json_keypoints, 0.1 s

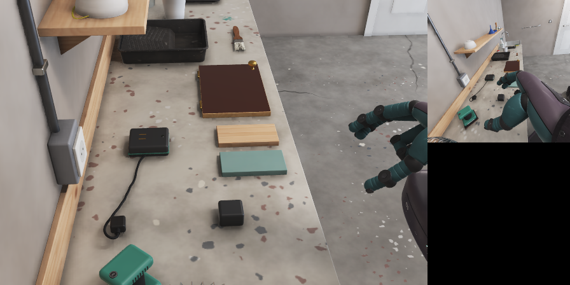R 367 175 486, 73 -17 -66, -11 -98 13, 82, tips 15 -2 124, 24 96 125, 6 96 125, -10 40 67, -21 39 60. Camera 598 642 875, -5 -79 -61, -100 6 1
{"arm": {"points": [279.8, 195.5, 565.7, 373.2, 225.0, 479.5, 361.6, 124.4, 493.1], "thumb": [15.0, -1.5, 124.2], "index": [23.6, 95.7, 125.5], "middle": [6.0, 95.6, 125.3], "ring": [-10.2, 39.9, 66.6], "little": [-21.1, 39.4, 59.5]}}

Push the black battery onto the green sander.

{"arm": {"points": [291.2, 160.7, 532.5, 382.1, 189.3, 445.1, 372.2, 94.2, 456.9], "thumb": [15.1, 2.9, 124.8], "index": [23.6, 92.3, 125.5], "middle": [6.0, 92.4, 125.4], "ring": [-10.2, 40.1, 66.2], "little": [-21.2, 39.2, 59.9]}}
